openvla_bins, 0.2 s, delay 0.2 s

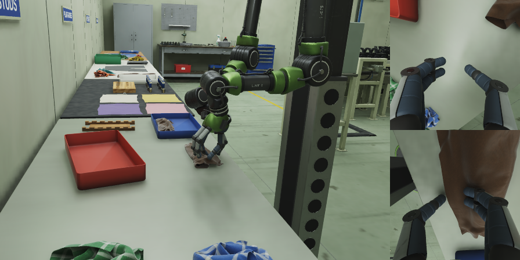R 69 89 1390, -3 96 29, -98 3 -21, 33, tips 0 -26 146, 12 24 147, -12 24 147. L 31 79 1136, -37 92 15, 78 22 58, 36, tips 0 27 146, 12 -25 146, -12 -26 146. Base. Camera 1316, 4 -96 -29

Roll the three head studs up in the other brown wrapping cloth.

126 128 127 128 128 128 39 128 130 127 128 127 128 128 127 128 128 128 128 128 128 128 72 128 128 128 128 128 128 128 128 128 128 128 128
